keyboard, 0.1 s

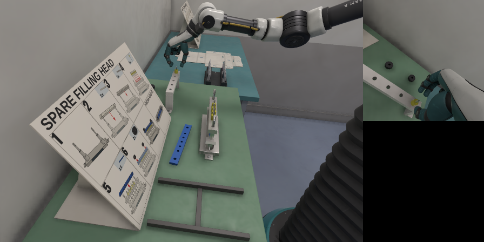R -2 347 889, 0 100 0, -99 0 13, 28, tips 15 25 124, 24 68 125, 6 68 125, -10 40 66, -22 39 60. Base. Camera 470, 3 59 81, 100 -6 0

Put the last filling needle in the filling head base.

> f8
